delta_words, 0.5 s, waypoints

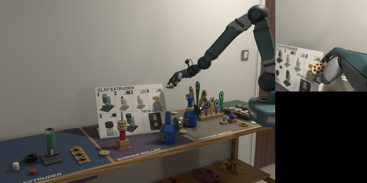R 192 263 1516, -66 72 -22, -31 0 95, 27, tips 15 18 124, 15 75 125, 6 45 63. Base. Camera 1328, 0 19 98, 100 2 0

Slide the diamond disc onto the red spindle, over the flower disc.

R left 138 down 5 near 144 ccw 18 close 15t501513498i501487498m500500500 B500500500
